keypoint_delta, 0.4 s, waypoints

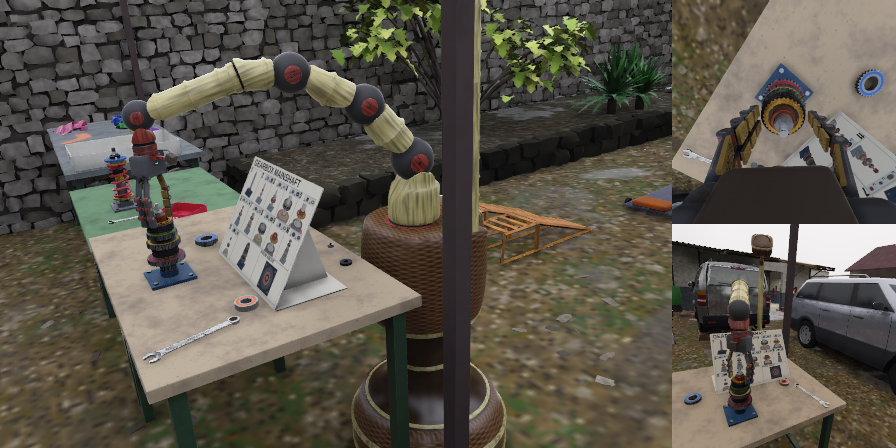R -530 482 1456, 1 100 0, 32 0 95, 78. Base. Camera 670, -3 35 94, 100 7 0

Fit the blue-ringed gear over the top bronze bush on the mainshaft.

R499462502502500500501500501 B500500500
